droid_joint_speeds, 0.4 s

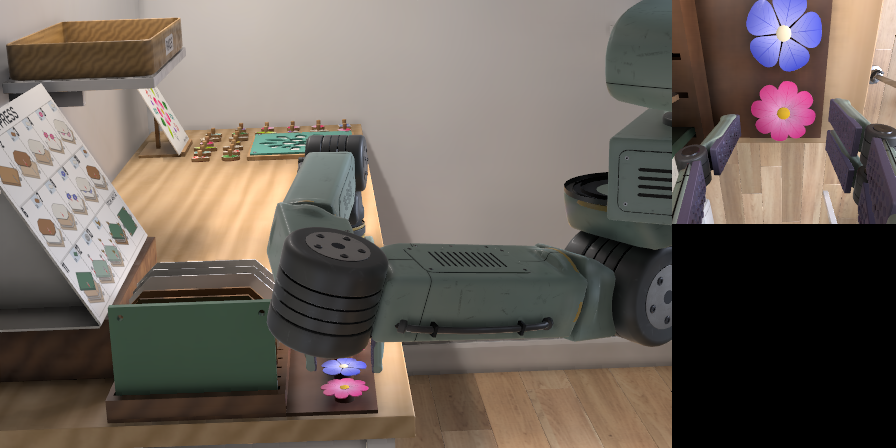R joints -61 99 77 130 75 94 -8, 577 -32 58, 0 0 -100, -89 -46 0, 68. Torso joints 591. Base. Camera -13 1129 587, 44 -86 -27, -89 -45 -3

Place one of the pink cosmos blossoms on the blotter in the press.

[-0.01, -0.05, 0.12, 0.04, 0.11, -0.06, 0.00, 0.43, 0.000, 0.000, 0.000, 0.000]
